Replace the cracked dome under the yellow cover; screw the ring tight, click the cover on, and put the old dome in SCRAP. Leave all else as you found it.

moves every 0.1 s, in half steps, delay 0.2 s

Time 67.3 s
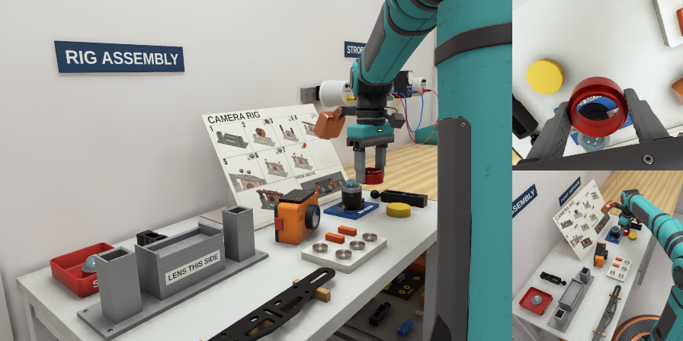C512 R562553475500600499417499445058

R476510572502532501500
R486510540502520501500
R494506519
hold
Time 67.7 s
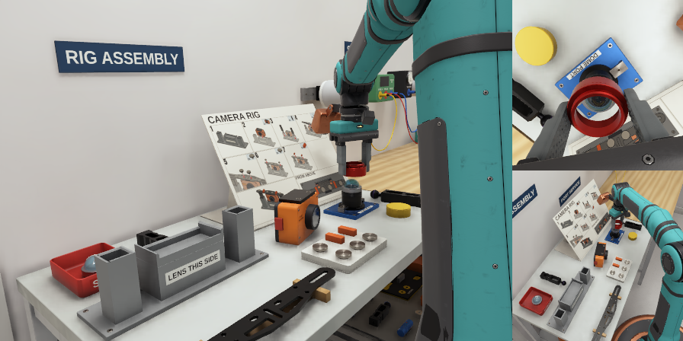C512 R557553490500600500406500466058

hold
hold
R499512498
R499526498
R499534498
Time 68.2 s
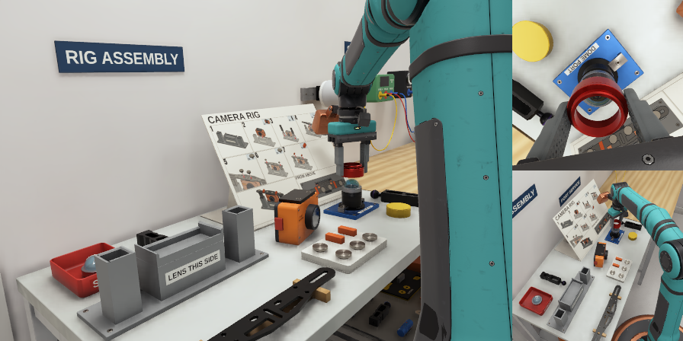C512 R556554491500600500405500468058

R499534498500502500500
R501524498500514500500
R501516496500528500500
R501510496500548500500
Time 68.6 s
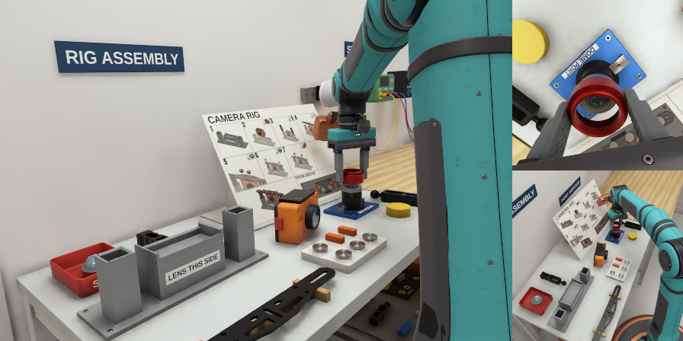C512 R556558491500600500405500468058

R499508498502562501500
R499508498502564499500
R499510498501560498500
R501508498501560498500
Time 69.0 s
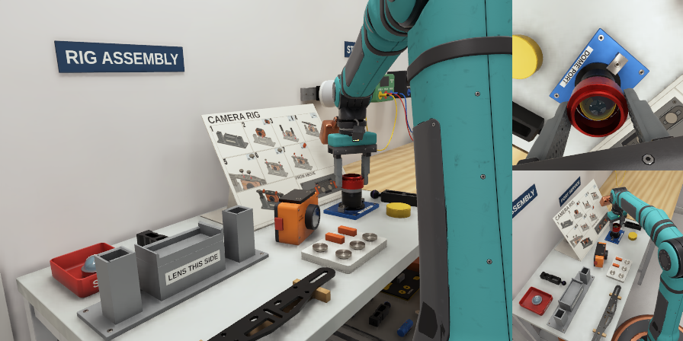C512 R556561491499600500400499493058

R501508498500566500500
R501506498500570500500
R499506498500574500500
R499506498500584500500
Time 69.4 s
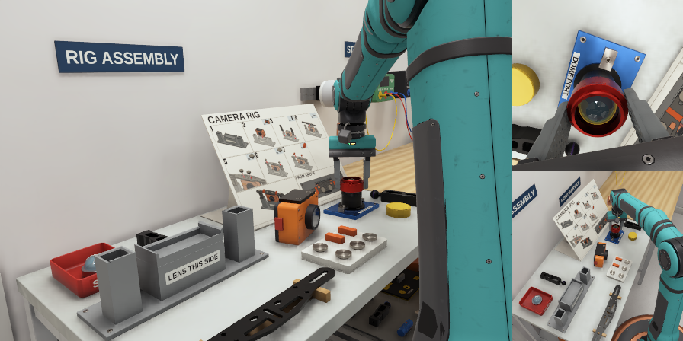C512 R556563491500600500404500527058

R499506498500600500500
R501502498500618500500
R501502498500632500500
R501502498500640500500
